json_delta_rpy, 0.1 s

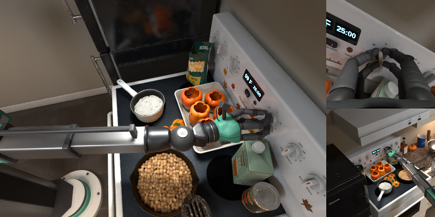R 1135 -175 235, 100 0 0, 0 -88 47, 3, tips 18 -10 146, 18 10 146, -18 11 146, -18 -9 145. Camera 827 -377 683, 5 58 -81, 98 -20 -8

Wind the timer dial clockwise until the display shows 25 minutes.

{"arm": {"position": {"x": -1.0, "y": 0.2, "z": 0.0}, "grip": 0.00, "thumb": {"thumb_x": 0.0, "thumb_y": -12.0, "thumb_z": 7.0}, "index": {"index_x": 0.0, "index_y": 15.0, "index_z": 10.0}, "middle": {"middle_x": 0.0, "middle_y": 14.0, "middle_z": 9.0}, "ring": {"ring_x": 0.0, "ring_y": -14.0, "ring_z": 8.0}}}
